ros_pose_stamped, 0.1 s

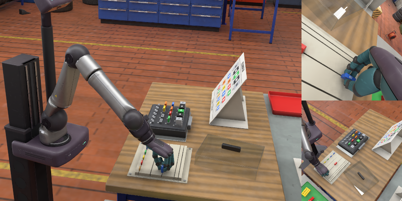R 609 -55 33, 4 0 -100, 98 22 4, 6, tips 15 34 124, 24 54 125, 7 55 125, -10 40 66, -21 39 60. Base. Camera 1057 -1339 935, -34 85 -41, 92 38 3
pose: {position: {x: 0.6091, y: -0.0552, z: 0.0331}, orientation: {x: 0.625, y: 0.780, z: 0.015, w: 0.015}}
gripper: {position: 0.0059}
thumb: {thumb_x: 0.0153, thumb_y: 0.0335, thumb_z: 0.1242}
index: {index_x: 0.0241, index_y: 0.0542, index_z: 0.1254}
middle: {middle_x: 0.0065, middle_y: 0.0546, middle_z: 0.1253}
ring: {ring_x: -0.0098, ring_y: 0.0401, ring_z: 0.0657}
little: {little_x: -0.0215, little_y: 0.0389, little_z: 0.0595}
base: {forward: 0.0000, left: 0.0000, turn_left: 0.000}

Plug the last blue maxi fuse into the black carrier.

pose: {position: {x: 0.6087, y: -0.0551, z: 0.0356}, orientation: {x: 0.625, y: 0.780, z: 0.015, w: 0.015}}
gripper: {position: 0.0000}
thumb: {thumb_x: 0.0183, thumb_y: 0.0595, thumb_z: 0.1136}
index: {index_x: 0.0206, index_y: 0.0408, index_z: 0.1200}
middle: {middle_x: 0.0054, middle_y: 0.0446, middle_z: 0.1193}
ring: {ring_x: -0.0099, ring_y: 0.0401, ring_z: 0.0632}
little: {little_x: -0.0209, little_y: 0.0394, little_z: 0.0571}
